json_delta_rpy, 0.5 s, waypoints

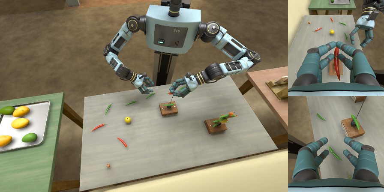R 381 -66 976, -6 76 -64, 100 8 0, 38, tips 19 -27 131, 19 27 131, -19 27 131, -19 -27 131. L 460 74 1099, 30 -77 -57, -93 -36 0, 0, tips 19 6 130, 19 -7 130, -19 -12 131, -19 13 131. Base. Camera 889 -2 1719, -51 -11 -86, -21 98 0

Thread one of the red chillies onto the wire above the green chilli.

{"right": {"position": {"x": -0.1, "y": -0.2, "z": -0.1}, "thumb": {"thumb_x": 0.0, "thumb_y": -0.2, "thumb_z": -0.3}, "index": {"index_x": 0.0, "index_y": -0.2, "index_z": -0.6}, "middle": {"middle_x": 0.0, "middle_y": 0.3, "middle_z": -0.1}, "ring": {"ring_x": 0.0, "ring_y": 0.1, "ring_z": -0.2}}, "left": {"position": {"x": 0.2, "y": 0.6, "z": -61.5}, "thumb": {"thumb_x": 0.0, "thumb_y": -2.0, "thumb_z": -0.9}, "index": {"index_x": 0.0, "index_y": 2.9, "index_z": -1.1}, "middle": {"middle_x": 0.0, "middle_y": 5.5, "middle_z": -1.9}, "ring": {"ring_x": 0.0, "ring_y": -5.0, "ring_z": -1.8}}}
